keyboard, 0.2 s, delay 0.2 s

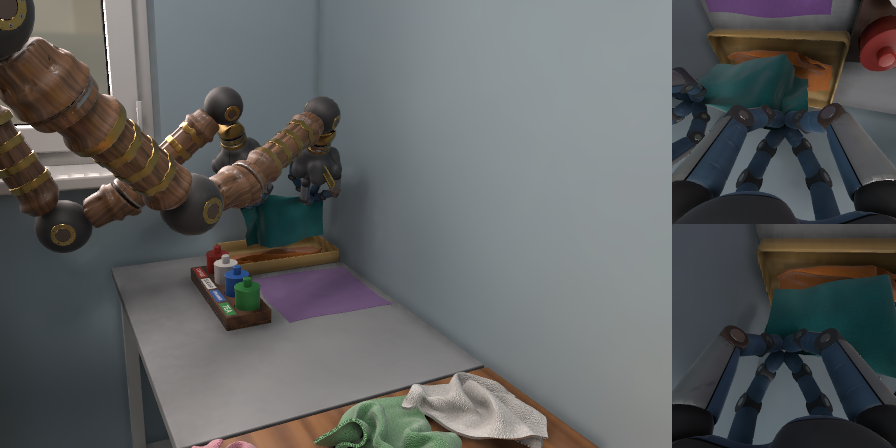R -51 378 1468, -9 81 59, -93 -28 25, 8, tips 0 -15 175, 13 -2 174, -1 12 174, -12 0 173. L -200 374 1397, 13 86 50, -30 51 -80, 6, tips 0 14 175, 13 2 175, -1 -11 174, -12 0 176. Base. Camera 1341, 1 30 96, 100 -3 0

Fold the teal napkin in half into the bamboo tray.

R> a11 f6 w23 i2 q1 j1 x8 L> a10 f3 w20 i2 q1 j1 x6
